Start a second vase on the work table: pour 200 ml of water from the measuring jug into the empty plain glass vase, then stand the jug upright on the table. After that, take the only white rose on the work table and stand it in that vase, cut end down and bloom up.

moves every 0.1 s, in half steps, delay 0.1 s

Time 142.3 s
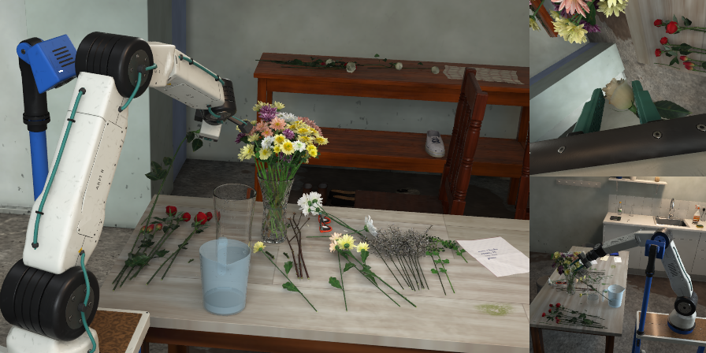C521 R474648754490553584483582446039

R544384462535502495500
R545384458535502495500
R547384454535500495500
R545386452538500494500
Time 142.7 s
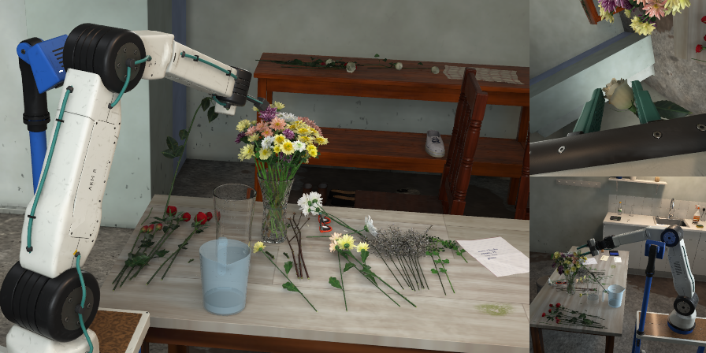C521 R484622744492529595486594470039

R545388447542500495500
R546388444542500493500
R550394439546502488500
R550400432549504485500
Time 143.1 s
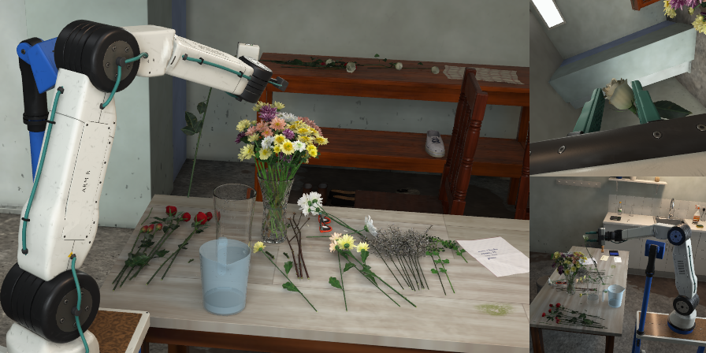C521 R494598732494497600492600502038

R543422432548504482500
R535446440542504480500
R525472456533504483500
R514488471523502489500
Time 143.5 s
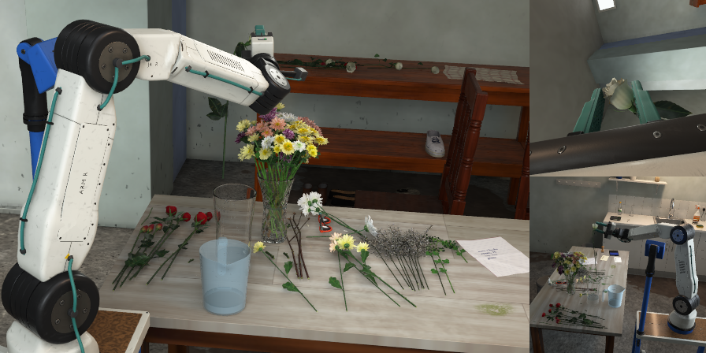C521 R502585719494470595505595530038

R506496487511500493500
hold
hold
hold
hold
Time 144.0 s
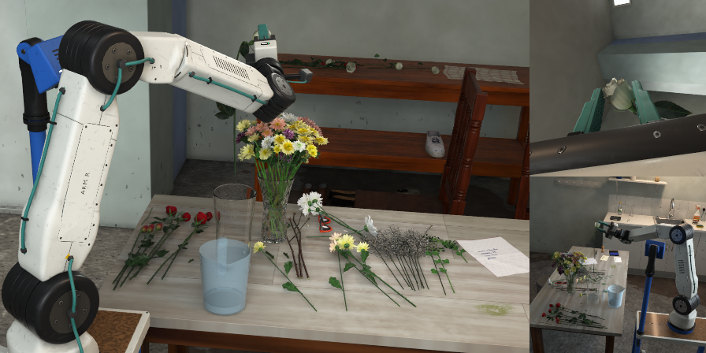C521 R503584717493464593510592537038

R502520501501500503500
R506544500505500504500
R515568501506500508500
R520586498505500510500
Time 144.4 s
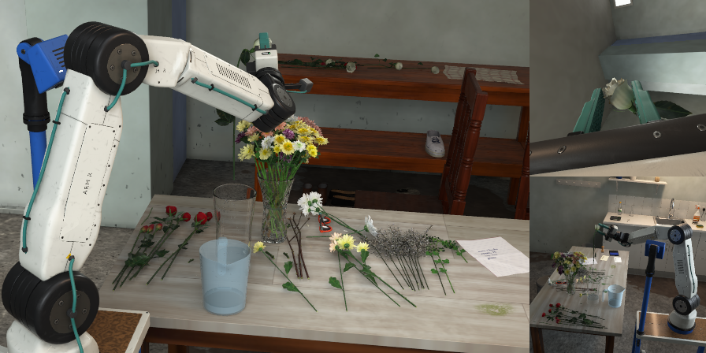C521 R505593717495461592506592539038

R528598499504500512500
R534602499502500513500
R536602499501500515500
R539600498501500517500
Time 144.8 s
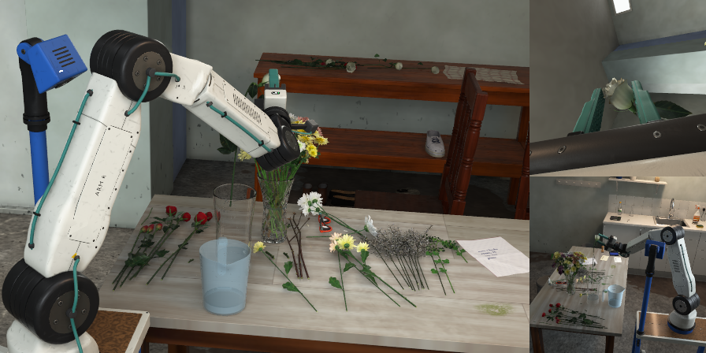C521 R511612716498459591499591541038

R538600500501500517500
R538598500501500517500
R536592499499500515500
R532582498500500513500
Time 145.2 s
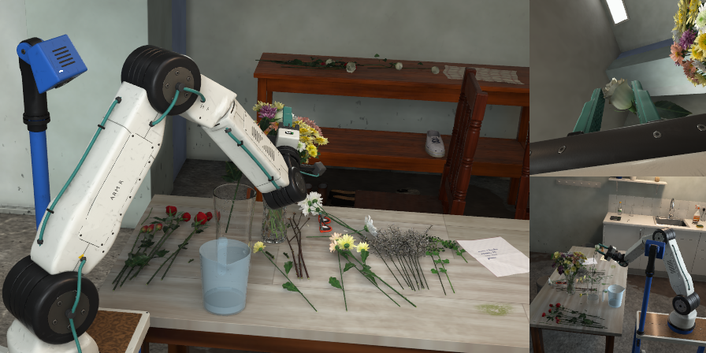C521 R520637716504459591486590541038

R525566500501500511500
R519552500501500511500
R517546499499500508500
R517546499499500508500
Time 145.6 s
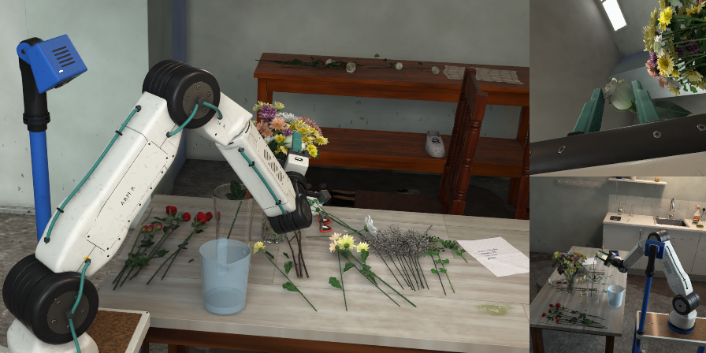C521 R525650716507459591479588542038

R515538499500500506500
R511530499500500506540
R506518500501500504540
R503506499500500500540
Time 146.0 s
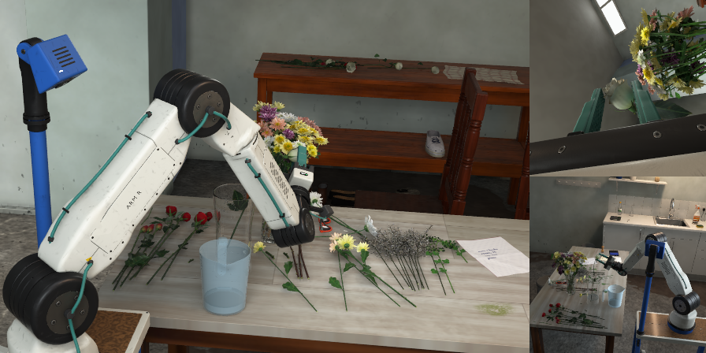C521 R528656716509459591475587542038

R501500498500500500540
R500498500500500500540
R499500502500500500529
hold
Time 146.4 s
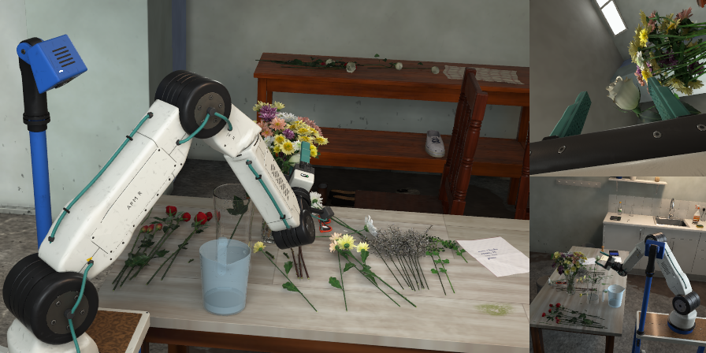C521 R528656716509459591475587542078

hold
hold
R498504499
hold
